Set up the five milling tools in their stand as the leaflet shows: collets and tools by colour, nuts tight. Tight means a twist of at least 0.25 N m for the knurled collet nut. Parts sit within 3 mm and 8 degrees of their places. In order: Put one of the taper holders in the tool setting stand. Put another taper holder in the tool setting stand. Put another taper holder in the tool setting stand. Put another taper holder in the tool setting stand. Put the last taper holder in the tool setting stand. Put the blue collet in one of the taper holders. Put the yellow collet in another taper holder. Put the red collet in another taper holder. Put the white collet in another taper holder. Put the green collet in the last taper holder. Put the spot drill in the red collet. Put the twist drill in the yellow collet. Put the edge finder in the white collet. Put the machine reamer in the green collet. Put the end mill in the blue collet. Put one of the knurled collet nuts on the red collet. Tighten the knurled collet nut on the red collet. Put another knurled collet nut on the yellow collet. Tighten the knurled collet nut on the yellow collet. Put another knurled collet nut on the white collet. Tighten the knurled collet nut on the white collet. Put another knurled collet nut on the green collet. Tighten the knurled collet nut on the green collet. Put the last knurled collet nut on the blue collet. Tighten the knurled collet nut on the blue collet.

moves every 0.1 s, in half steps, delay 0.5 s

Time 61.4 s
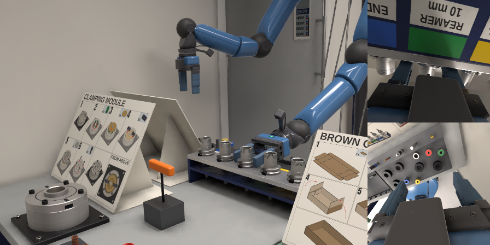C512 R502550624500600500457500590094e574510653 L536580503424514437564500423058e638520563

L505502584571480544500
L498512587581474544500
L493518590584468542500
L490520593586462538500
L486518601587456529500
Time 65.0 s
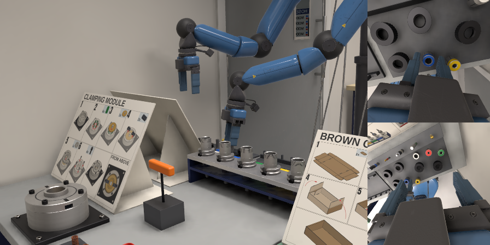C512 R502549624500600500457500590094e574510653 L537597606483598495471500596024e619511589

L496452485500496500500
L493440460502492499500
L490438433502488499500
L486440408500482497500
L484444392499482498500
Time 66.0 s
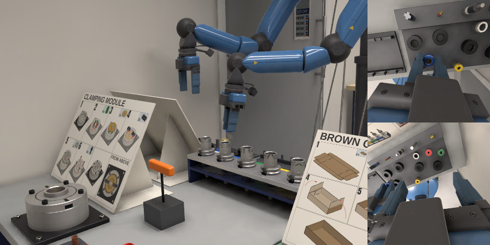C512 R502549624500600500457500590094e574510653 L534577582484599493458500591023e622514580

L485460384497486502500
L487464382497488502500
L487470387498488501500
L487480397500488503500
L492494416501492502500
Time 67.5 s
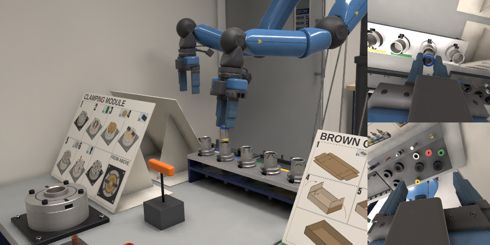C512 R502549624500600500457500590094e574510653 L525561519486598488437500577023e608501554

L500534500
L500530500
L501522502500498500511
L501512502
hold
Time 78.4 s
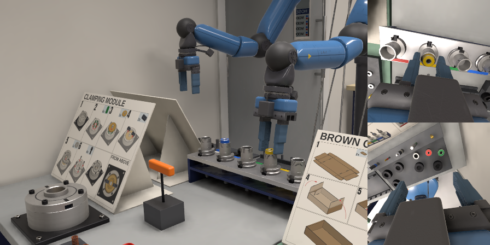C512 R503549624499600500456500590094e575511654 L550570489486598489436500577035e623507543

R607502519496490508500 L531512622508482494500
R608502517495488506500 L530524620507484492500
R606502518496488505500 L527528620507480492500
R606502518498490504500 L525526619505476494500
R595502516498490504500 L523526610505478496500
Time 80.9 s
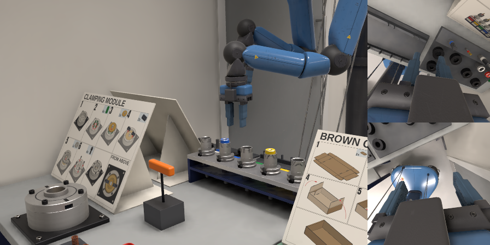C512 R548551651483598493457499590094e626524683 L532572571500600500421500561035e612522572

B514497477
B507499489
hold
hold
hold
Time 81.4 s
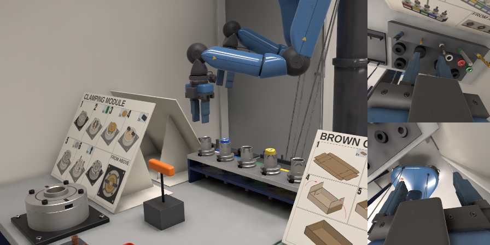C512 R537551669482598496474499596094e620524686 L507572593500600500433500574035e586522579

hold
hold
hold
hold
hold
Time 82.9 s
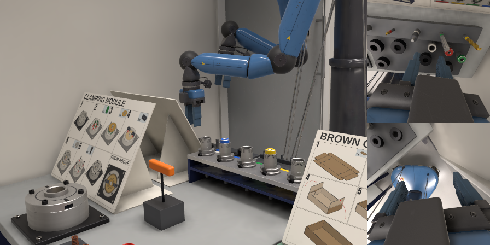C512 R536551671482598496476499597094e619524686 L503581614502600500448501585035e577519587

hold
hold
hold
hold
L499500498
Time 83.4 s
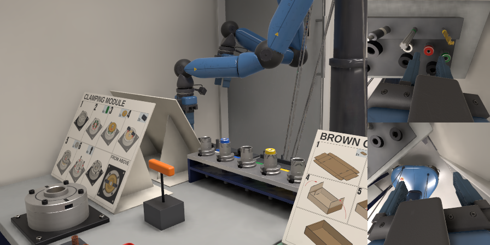C512 R536551670482598496476499597094e619524686 L498586623500600500452500587035e571516592

hold
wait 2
L500512500500506500500
L501526502500510500500
L501538502500510500500
L501542502500508500500
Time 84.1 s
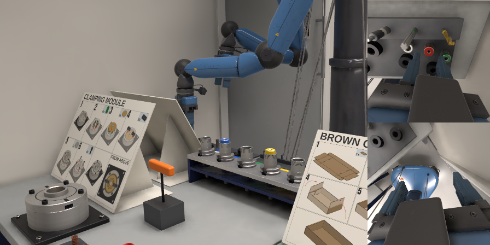C512 R536551670482598496476499597094e619524686 L498586622500600500452500587035e571516591

L500534500
L500524500500502500465
hold
L500502500
hold
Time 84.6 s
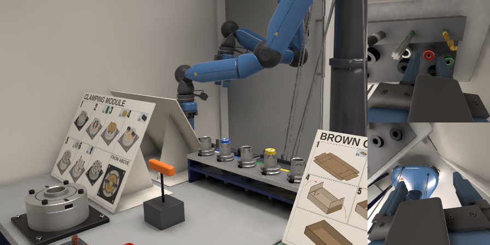C512 R536551670482598496476499597094e619524686 L498594623500600500458500591035e569515592

hold
hold
L500496500
L502480499
L502460496
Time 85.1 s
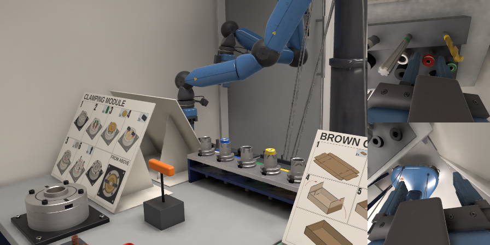C512 R536551670482598496476499597094e619524686 L498597623500600500459500591025e568515593

L512444479503498498500
L526434458506496495500
L541440434510496493500
L551450414513494490500
L555460404513492490500
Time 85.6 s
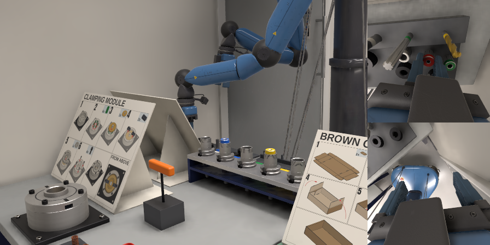C512 R536551671482598496476499597094e619524686 L498593622500600500459500591023e570516592

L557468402510492493500
L555474401505490494500
L553476398504486495500
L548480394502480496500
L547482392500476497500
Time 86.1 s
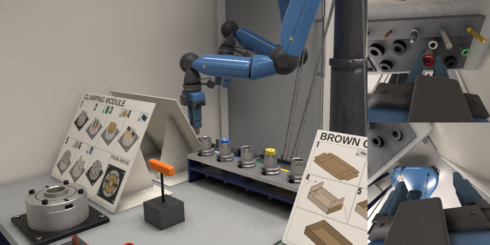C512 R536551670482598496475499597094e619524686 L509578603506599510454494588023e584522581

L544486389498474497500
L541488389494472499500
L541488389493470500500
L543486388493468500500
L543486388491466502500
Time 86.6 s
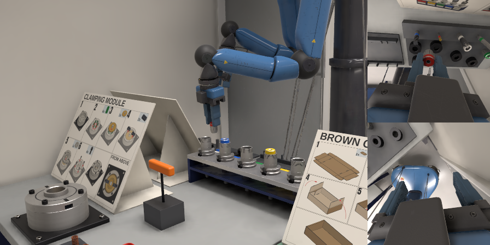C512 R536551671482598496476499597094e619524686 L524571575507598516440491580023e598525575

L546484388491466502500
L546482388491466502500
L546482388490466503500
L547482390490468500500
L550480390490470500500
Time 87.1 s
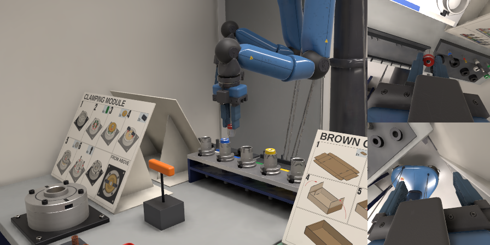C512 R536551670482598496476499597094e619524686 L535567544502599512420494559023e603525573

L550480390493474500500
L549480388493476500500
L545486386494476499500
L540492387496478498500
L536500395496480495500
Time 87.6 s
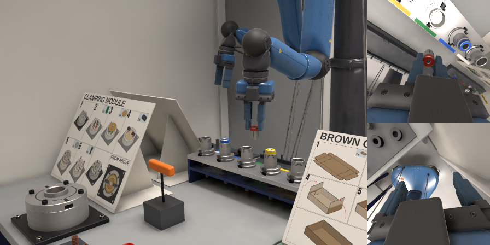C512 R536551670482598496476499597094e619524686 L548562514497600505405496532023e601525569

L529506408498482494500
L521506432499486496500
L514504455499492498500
L506502478499496498500
hold
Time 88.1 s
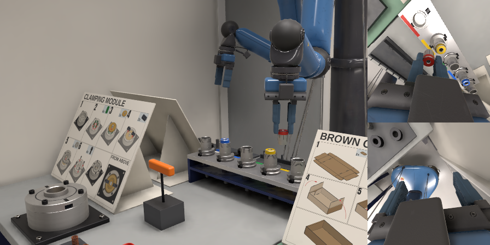C512 R536551670482598496476499597094e619524686 L560560484498600501401497512023e596522553

hold
hold
hold
L499514498
L499528498
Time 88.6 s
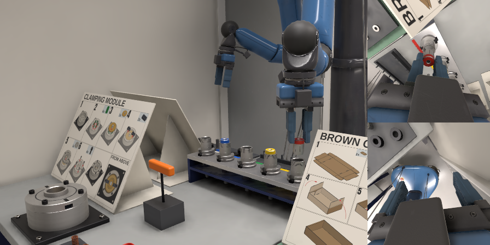C512 R536551670482598496476499597094e619524686 L563561473500600500400500504023e594519545

L500532500
L500534500498500501500
L500530500
L500524500500500500511
L500514500
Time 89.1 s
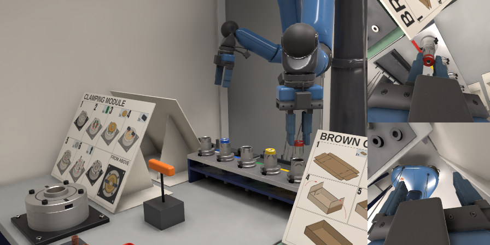C512 R536551670482598496476499597094e619524686 L563564473500600501400500504023e594519545

hold
hold
hold
hold
L501498502
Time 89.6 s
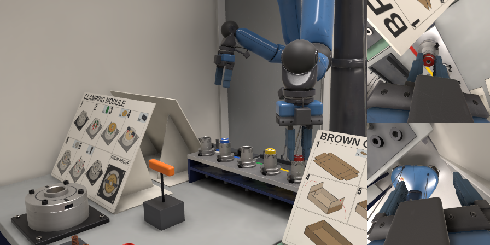C512 R536551671482598496476499597094e619524686 L563571473500600500400500504023e595519546

hold
hold
L498482501
L495466506
L484466529499502498500
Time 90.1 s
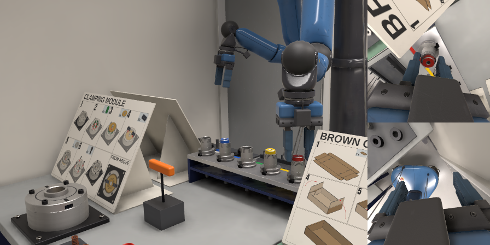C512 R536551670482598496476499597094e619524686 L563572473500600500400500504034e595519546

L470472557499504496500
L461478582499506496500
L457484600499508496500
L458492607499510496500
L460496610500510497500
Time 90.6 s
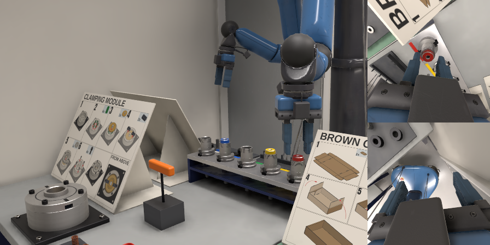C512 R536551670482598496476499597094e619524686 L562566476500600500400500505034e595520548

L463504610500512497500
L463510610500514497500
L462518609502516499500
L458526607503518500500
L455532606504522502500
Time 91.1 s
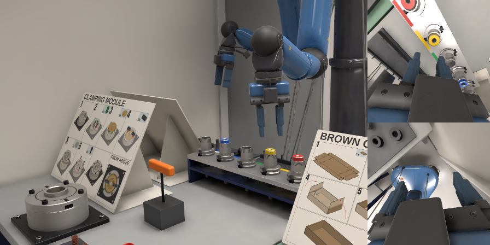C512 R536551671482598496476499597094e619524686 L550562503504600498401505513034e597524563

L454534605506524501500
L457532605506524501500
L461528607504526502500
L464524612504528502500
L464518612504528502500
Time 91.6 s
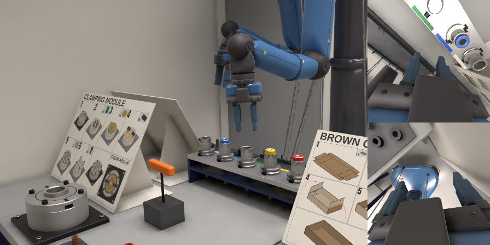C512 R536551671482598496476499597094e619524686 L538569536505600498405506531034e604525573

L463516613504528502500
L463518613504528502500
L460520613506526501500
L456520611507524502500
L451522607505522504500
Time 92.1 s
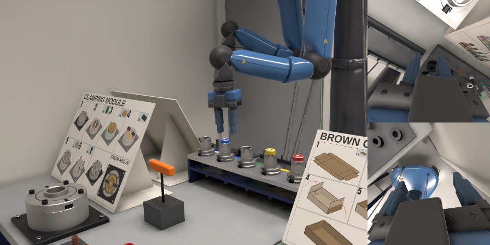C512 R536551670482598496476499597094e619524686 L527575566504600499416504555034e604525575

L447524602502518503500
L446524591501512504500
L448524574501508504500
L458518554501504504500
L471512534
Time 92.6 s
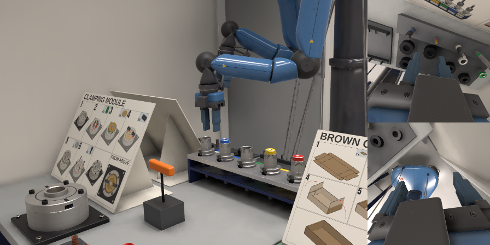C512 R536551670482598496476499597094e619524686 L515581596503600500431502572034e594524578

L484506515
L495500504501502502500
hold
hold
L500512500
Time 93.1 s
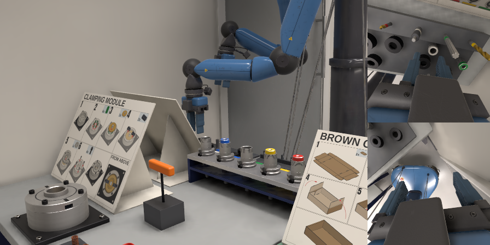C512 R536551671482598496476499597094e619524686 L505586611501600500435501576034e580521585

L500526500
L500538500500498500500
L499542498
L500534500
L500524500500500500465
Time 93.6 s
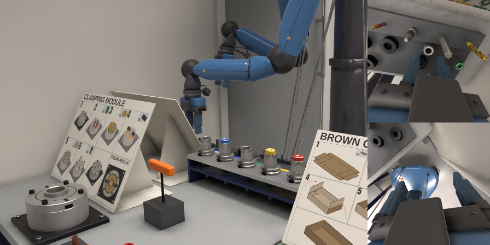C512 R536551670482598496476499597094e619524686 L504587612500600500435500576034e580520585

L500512500
hold
hold
L502500499
hold
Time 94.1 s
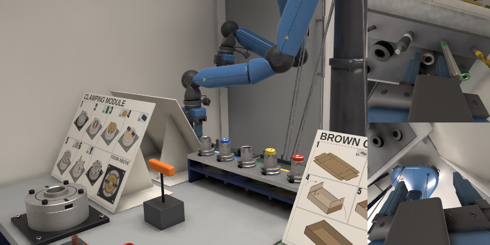C512 R536551670482598496476499597094e619524686 L504597612500600500435500576034e578520586

L502498499
L502482499
L503460498500498500500
L514440485500490497500
L526428465502478493500
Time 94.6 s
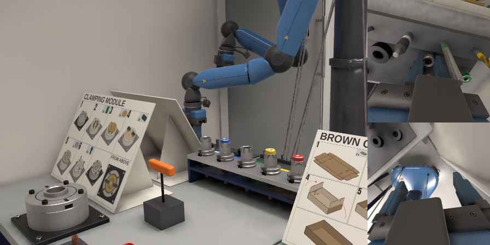C512 R536551670482598496476499597094e619524686 L504597612500600500435500576023e578520586

L537428440501468492500
L537436420500462493500
L525446404498462494500
L511454394496464498500
L503460390494464499500
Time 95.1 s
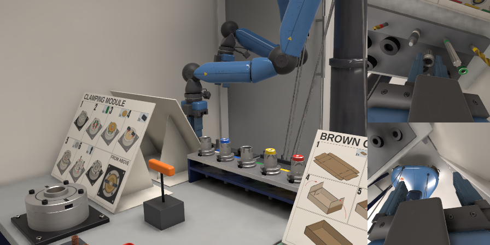C512 R536551671482598496476499597094e619524686 L508583606503600502426501567023e583522583

L499462388496466501500
L497464387496466501500
L499464388496466501500
L497466387495468504500
L497470387495468504500
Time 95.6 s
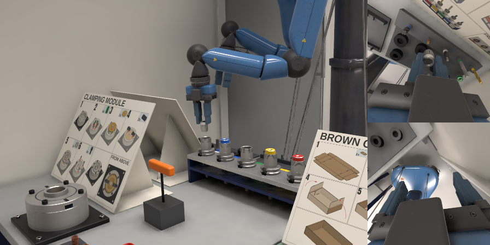C512 R536551670482598496476499597094e619524686 L513570581505600501409504541023e589524577

L499482396495470504500
L497494410497474502500
L498502434500480503500
L499506458501486502500
L500504480501492502500
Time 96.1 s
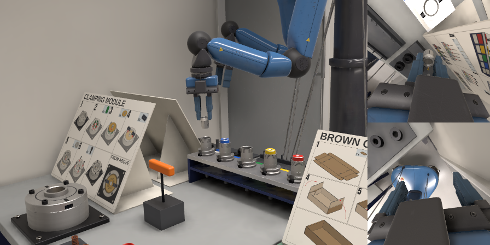C512 R536551670482598496476499597094e619524686 L513561551502600500401502511023e586523570

L501500494
hold
hold
L500514500
L500528500
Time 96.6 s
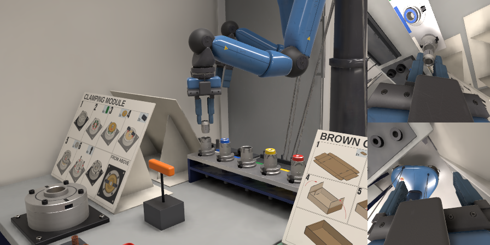C512 R536551670482598496476499597094e619524686 L512561535500600500400500494023e584522565

L500534500
L500534500
L500530500
L500524500498500501512
L500512500
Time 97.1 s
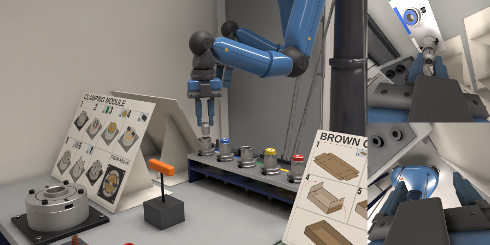C512 R536551670482598496476499597094e619524686 L512564535500600500400500494023e584522566

L500502500500500500500
hold
L500502500
hold
hold
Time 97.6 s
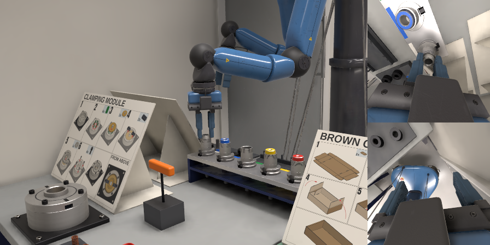C512 R536551671482598496476499597094e619524686 L512571535500600500400500494023e585522566

hold
hold
L501478502500502500500
L500458507500504500500
L501454532502518499500
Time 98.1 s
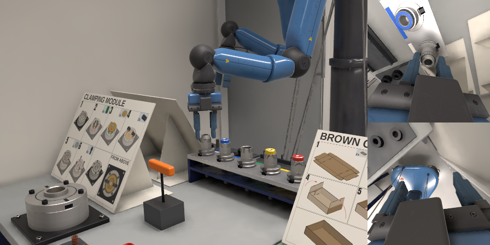C512 R536551670482598496476499597094e619524686 L512572535500600500400500494035e585522566

L503458560503536498500
L504476592503554498500
L503496613503566498500
L497514620503564498500
L489528618502554499500
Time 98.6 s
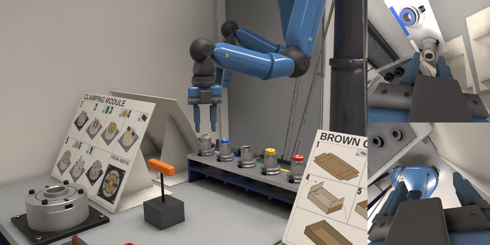C512 R536551670482598496476499597094e619524686 L512565538500600500400500500035e585522567

L482538616502546499500
L478540614503540500500
L479540616502538503500
L482538616503536500500
L481536617503534500500
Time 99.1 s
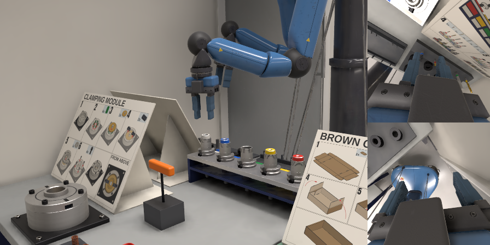C512 R536551671482598496476499597094e619524686 L512565568502600501415501553035e588523574

L475534616503532500500
L468534614500526500500
L463534610497520500500
L461532602498516501500
L463526590501512504500
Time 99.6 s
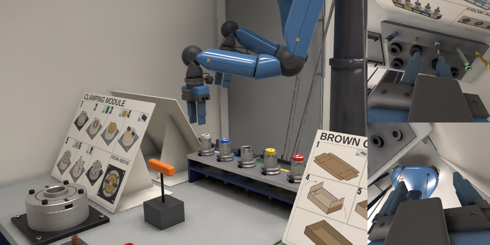C512 R536551670482598496476499597094e619524686 L507575600503600501440501580035e583522581

L472518566502508506500
L482512543503506508500
L491506522
hold
hold
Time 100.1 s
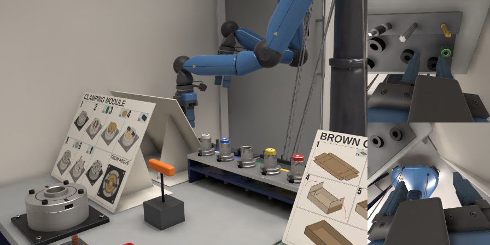C512 R536551671482598496476499597094e619524686 L497585629503600499456502590035e567514595

hold
L499514498
L499528498
L500536500
L500542500
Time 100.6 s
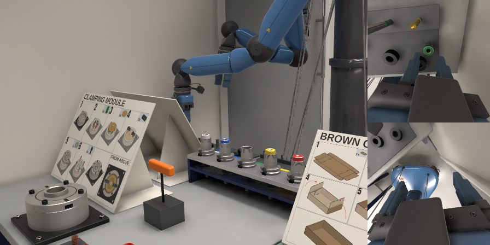C512 R536551670482598496476499597094e619524686 L495586635500600500459500591035e565511598

L502534499
L500522500500500500465
L500512500
hold
hold
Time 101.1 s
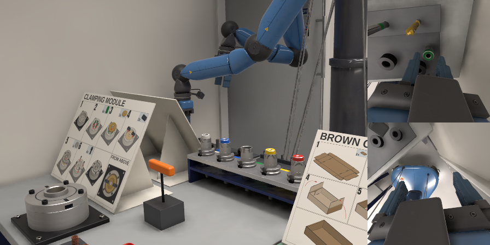C512 R536551670482598496476499597094e619524686 L495594634500600500459500591035e562510599

hold
hold
L502496499
L502482499
L502466496
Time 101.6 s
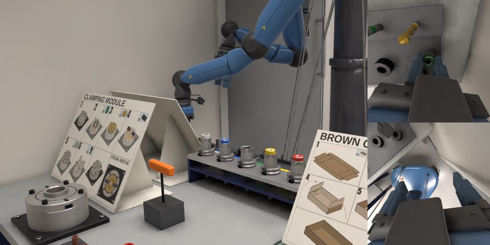C512 R536551670482598496476499597094e619524686 L495597634500600500459500591024e561508600

L509458478502498496500
L518452454502496493500
L532452429504496492500
L543452410504498489500
L548456401504498489500
L551460399506496491500
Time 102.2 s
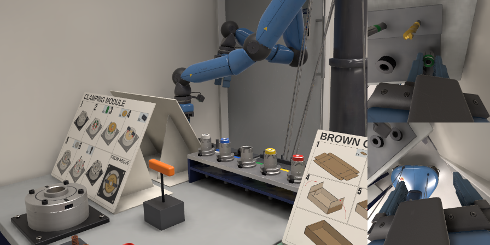C512 R536551671482598496476499597094e619524686 L496591632501600501458500591023e564512597

L550464397506496495500
L545468394505496496500
L537476390503492500500
L532480386502490503500
L529482383501486504500
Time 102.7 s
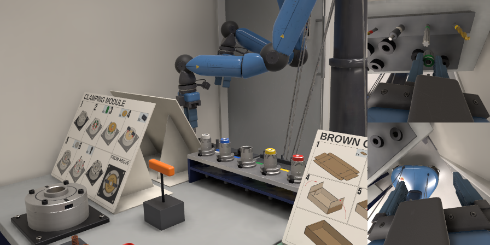C512 R536551670482598496476499597094e619524686 L506579611508600505456499590023e579521584

L528484384496484505500
L528482384494480505500
L529478383494478505500
L533476385494476505500
L533474385492474503500
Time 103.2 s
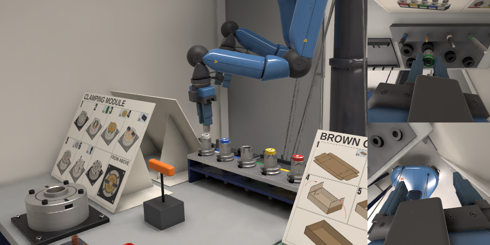C512 R536551670482598496476499597094e619524686 L517572581507599511449494586023e593524575

L533472385492474503500
L532472383491474502500
L531476382493472500500
L529482383494472499500
L527494392495474496500
